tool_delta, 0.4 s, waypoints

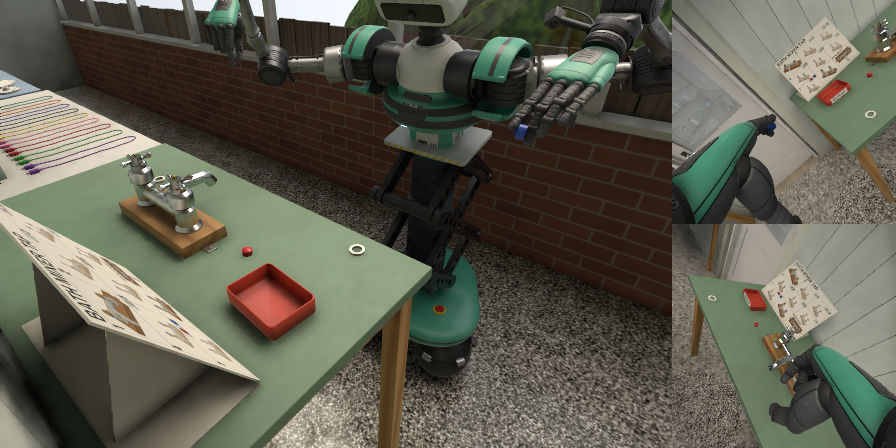R -259 218 1064, 1 100 0, -16 0 -99, 18, tips 15 24 124, 15 70 125, 6 44 74, -10 40 66, -21 39 59. L 327 258 614, -16 98 -13, 76 20 62, 96, tips 14 36 106, 28 -137 105, 5 -124 122, -13 -131 105, -31 -125 83. Base. Camera 1380, -2 56 83, 100 4 0

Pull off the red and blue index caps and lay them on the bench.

R501500500500500500499i500500500m500500500r500500500l500500500 L499500500t500500500i496501501m503497498l499500500 B516472500
